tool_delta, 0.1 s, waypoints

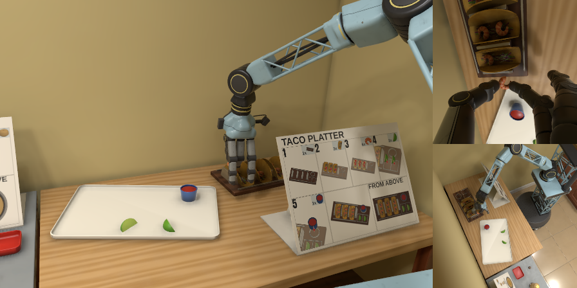R 69 493 1121, -8 98 19, 28 20 -94, 18, tips 0 -23 176, 30 95 176, 0 18 178, -30 95 176. Camera 1461, 1 37 93, 100 -4 0

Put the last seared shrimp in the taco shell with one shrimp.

R537486506477501480485t500505499i500500500m500491497r500501500
